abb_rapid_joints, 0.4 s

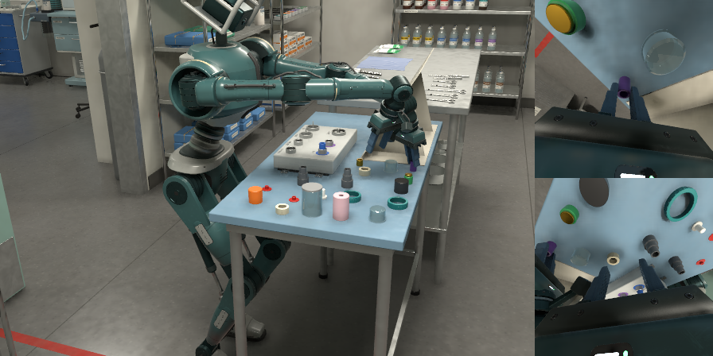R joints 95 -1 -104 32 -57 97 61, 557 -25 129, -32 17 -93, -48 -88 0, 52. L joints 83 6 -94 40 -105 79 -98, 653 129 34, 18 18 -97, -71 71 0, 21. Torso joints 381. Base. Camera 888 -1694 728, -36 85 -38, 93 38 -3
T_ROB_R: MoveAbsJ [94.6,-1.3,-104.2,31.7,-57.0,97.2,61.1], vmax, fine, tool0;
T_ROB_R: g_MoveTo 52.1;
T_ROB_L: MoveAbsJ [83.4,5.8,-94.4,39.5,-105.1,79.3,-98.4], vmax, fine, tool0;
T_ROB_L: g_MoveTo 20.7;
Set_torso [381.0];
Set_base [0.0,0.0,0.0];

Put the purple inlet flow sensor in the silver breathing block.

T_ROB_R: MoveAbsJ [92.5,2.5,-104.0,33.6,-55.0,80.8,98.2], vmax, fine, tool0;
T_ROB_L: g_MoveTo 15.8;
Set_base [-0.1,0.1,0.0];
